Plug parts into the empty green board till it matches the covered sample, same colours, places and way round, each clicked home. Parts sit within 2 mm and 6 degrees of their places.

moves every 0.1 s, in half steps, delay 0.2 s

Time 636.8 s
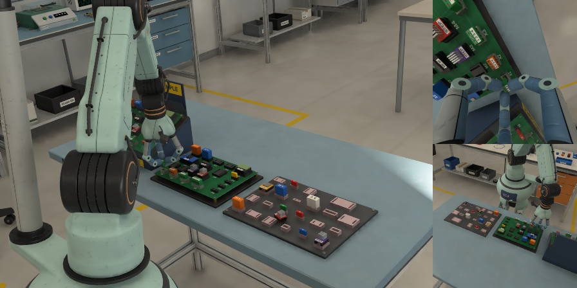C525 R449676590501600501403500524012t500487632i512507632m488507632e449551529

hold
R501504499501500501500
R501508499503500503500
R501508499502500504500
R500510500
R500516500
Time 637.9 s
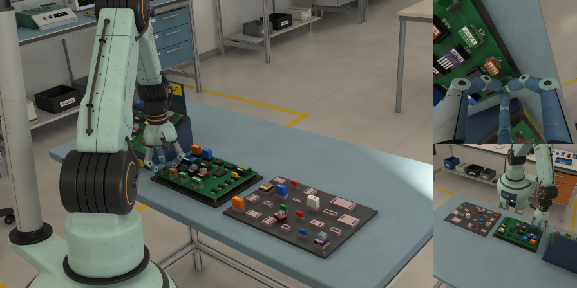C525 R449680590498600503403498524012t500486631i512507631m487507631e450553531

R501508499
R501498499
R501496499
hold
hold
Rt500506496i490494494m510495494
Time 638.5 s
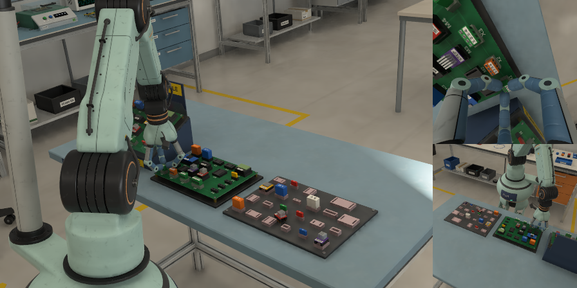C525 R449680590498600502403498524012t500487631i512507632m488507632e450552530

Rt500499500i499500500m501500500
Rt500498500i502501500m498501500
Rt500496500i504502500m497502500
Rt500496499m497502499
R500498500t500497500
Rt500498500
Rt500498501i501501500m499501501
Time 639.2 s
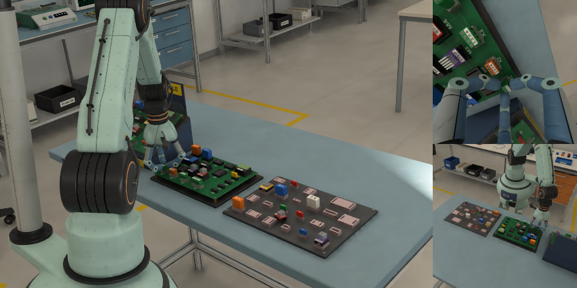C525 R449679590498600502403498524020t500482631i516509632m484509632e450552530

R500496500
R500490500
R504482496500502500500i501500500
R512474487500508500500
R530476471500516500500
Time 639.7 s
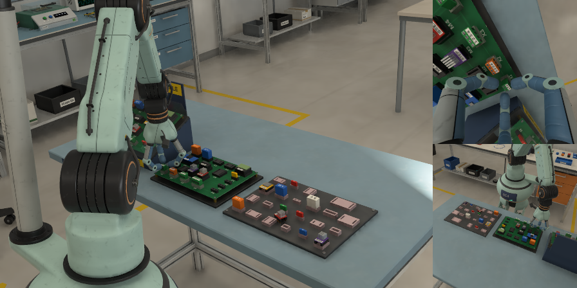C525 R449678590498600502403498524024t500480632i517510632m483510632e450551529

R552486453500526500500
R571494438499536501500
R585498426497544500500
R593500417497548500500
R595500416497548500500
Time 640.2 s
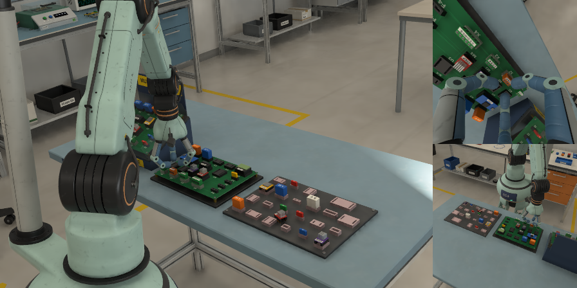C525 R462673578498600503411497546024t500480632i517510632m483510632e457544519

R593500417497548500500
R593500417497548500500
R592500416499548499500
R593500415497548497500
R593500417496546499500
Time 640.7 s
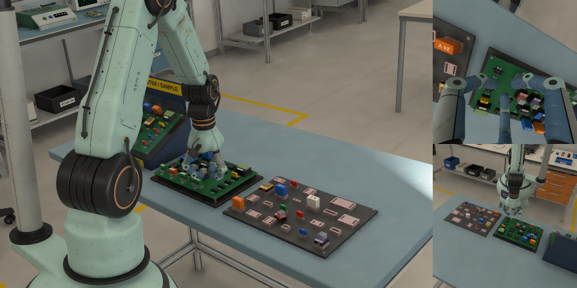C525 R487673555498600502441498581024t500480632i517510632m483510632e467539507

R596500417497548500500
R592500419499548499500
R590500418497546497500
R581502428497540497500
R564504442499532499500
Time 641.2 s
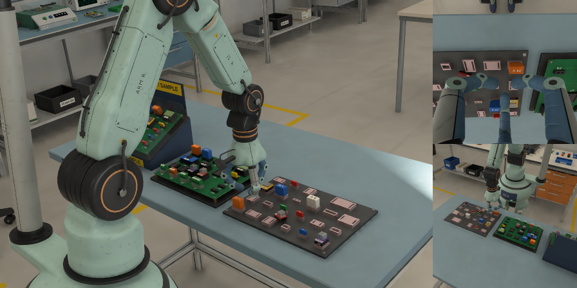C525 R512673533499600501482498598024t500480632i517510632m483510632e477539498

R545508460499524499500
R523514481497512500500
R510512493499504499500
R504506498
R500502500499500499500
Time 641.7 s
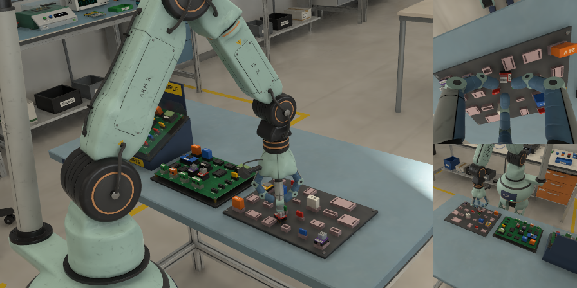C525 R525675521499600500505500600024t500480632i517510632m483510632e483541495

hold
hold
hold
R500510500t500498500i502501500m498501500
R500522500
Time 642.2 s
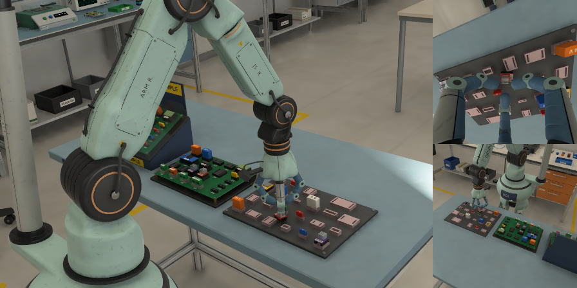C525 R525676521500600500505500600024t500480632i517510632m483510632e483541496

R499528501
R499526501
R500520500
R500512500
hold
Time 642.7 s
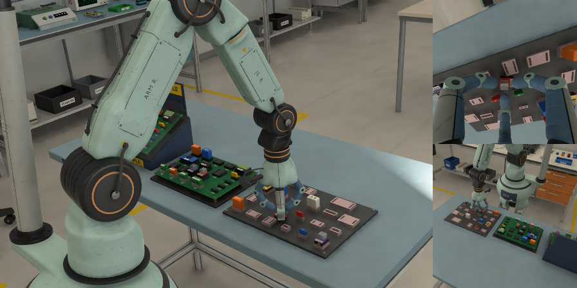C525 R525682521500600500505500600028t500478632i519511632m481511632e486544498

R500502500
hold
hold
Rt500505500i496498500m504497500
hold
Rt500505500i496498500m504498500
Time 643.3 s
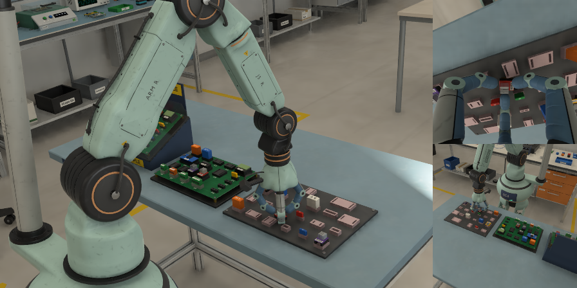C525 R525683521500600500505500600026t500479632i519511632m482511633e487545498

Rt500504500i496498500m504498500
Ri496498500m504498500
Rt500503500i496498500m504498500
Rt500500499i498499498m502499498
Rt500504497i493496495m507496495
Rt500508494i489493491m511493491
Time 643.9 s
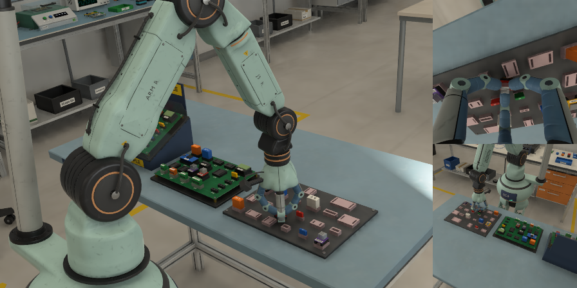C525 R525683521500600500505500600014t500485633i513508633m487508633e487545498

Rt500509494i488493491m512493491
R500498500
R500492500
R500482500
R497466503499498501500
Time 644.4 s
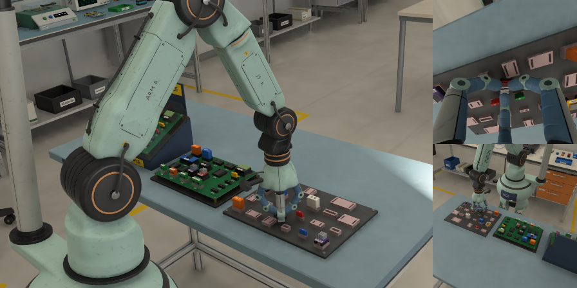C525 R525682521500600500505500600012t500486631i513507632m488507632e486544498

R492452509499494501500
R475450526500480500500
R458454545500464500500
R440470567500448500500
R428484583500436500500
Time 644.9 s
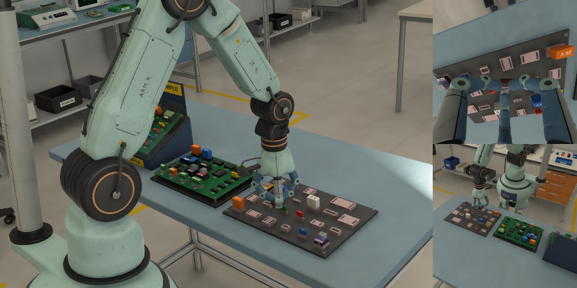C525 R521672525500600500494500600012t500486631i513507632m488507632e478538496

R420494592499428501500
R417498595499426501500
R414500595501426501500
R416502594501426501500
R417502592500426503500
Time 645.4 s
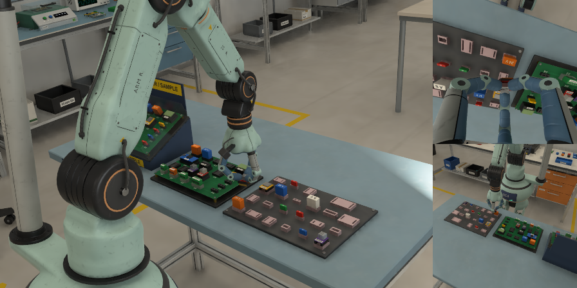C525 R501668549501600498436502577012t500486631i513507632m488507632e468539505

R416500596500426503500
R416500596501426501500
R417502592501426501500
R422506586500432503500
R431510577500440503500
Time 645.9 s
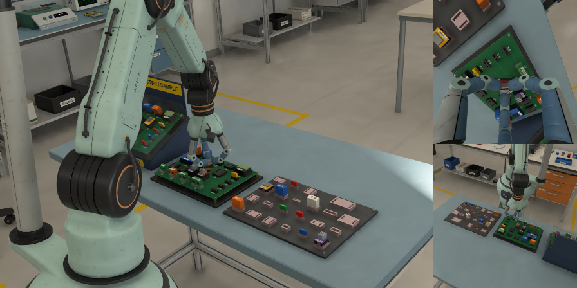C525 R478668574501600498401501517012t500486631i513507632m488507632e460544518

R447524560501454501500
R466534539501468501500
R484530520501484501500
R496520507
R500512500
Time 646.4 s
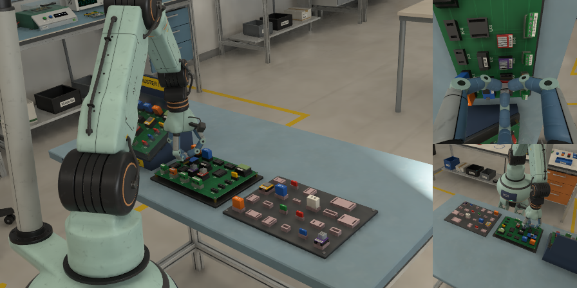C525 R464674590500600498404500473012t500486631i513507632m488507632e456552529

hold
hold
hold
hold
R500500497503500500500t500511493i485490488m514491489
R500504497504498501500t500512492i484490487m515491488
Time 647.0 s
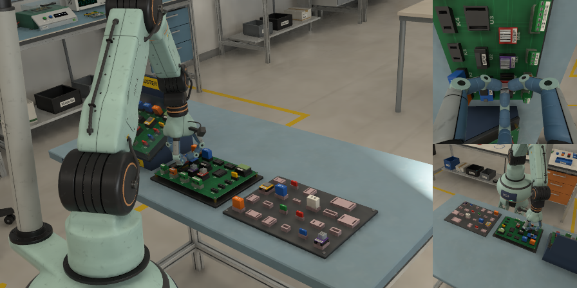C525 R464676591500600499404500472012t500486631i513507632m488507632e456553529

R500506497
R500508500
R500514500
R500518500
R500522497
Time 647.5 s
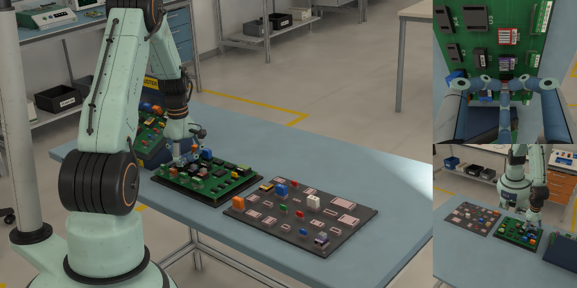C525 R463678590499600501404500472012t500486632i513507632m488507631e456553530

R500528497
R500526497
R500518497m516491488
R500506497
R500494497
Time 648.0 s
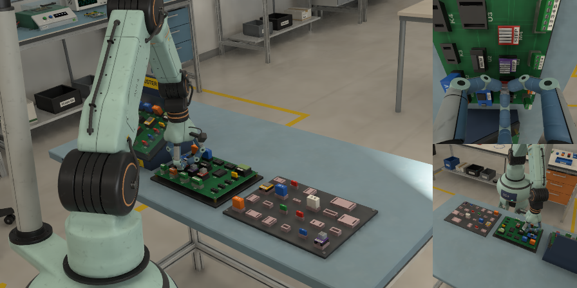C525 R463680591500600501404500472012t500486630i512507630m488507630e456554531

R500492497
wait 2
Rt500506496i491495494m509495494
Rt500500499i499500500m501500500
Rt500498500i502501500m498501500
Rt500497500i503502500m497502500
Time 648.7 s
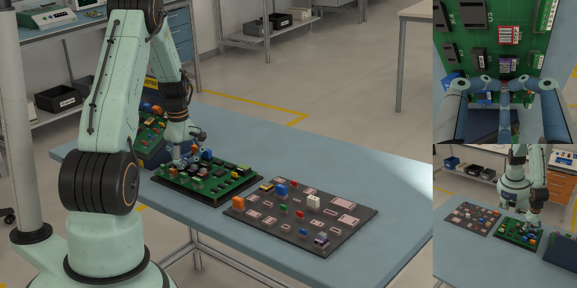C525 R463679591500600501404500472012t500486632i512507632m488507632e456554530

R500496497
hold
hold
hold
R500496500t500499500
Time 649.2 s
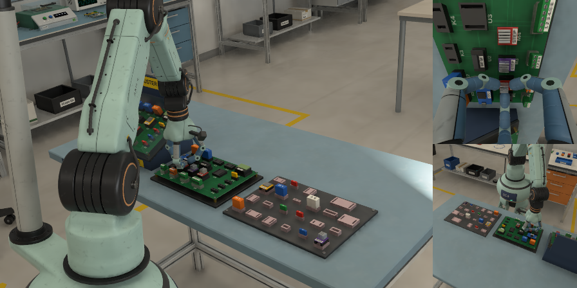C525 R463679590500600501404500472018t500483632i515509632m485509632e456553530

R500488500i501500500m499500500
R505480494500502500500t500499501m499501500
R512474487500508500500
R526478469500516500500i501501501
R544488450500524500500
R560496433500532500500
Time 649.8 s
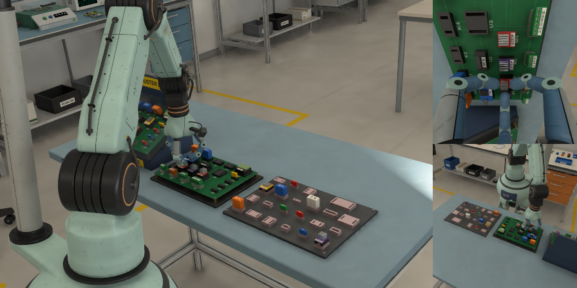C525 R465674588500600501403500476021t500481632i515509632m484509632e457549525

R571500418500538500500
R577500411500542500500
R580500408497544500500
R579500409497542500500
R579500409499542499500
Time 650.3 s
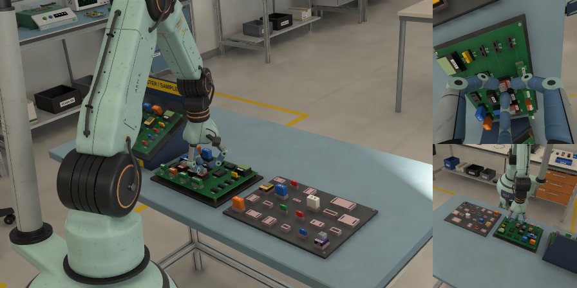C525 R483673567499600501400499509021t500481632i516510633m484510632e465543514

R580500408499544499500
R579500407497544500500
R580500408497544500500
R580500408499544499500
R580502408499544499500
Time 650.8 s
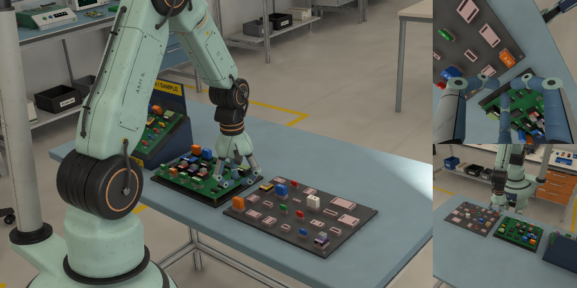C525 R504673542499600501413499549021t500481632i516510633m484510632e474539502

R580500408499544499500
R580500408499542499500
R580500408497542500500
R580500408497542500500
R577500411499542499500
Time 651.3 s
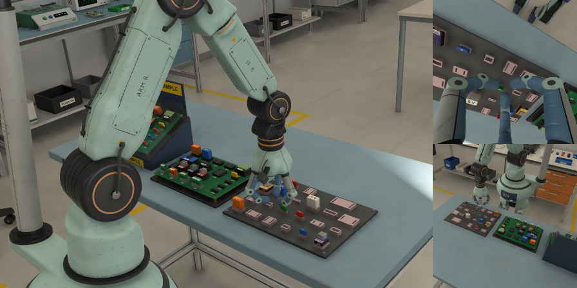C525 R526673517499600501439499580021t500481632i516510633m484510632e483540492

R568502421499538499500
R554506439499530499500
R537510460499520499500
R520514478499510499500
R508512491
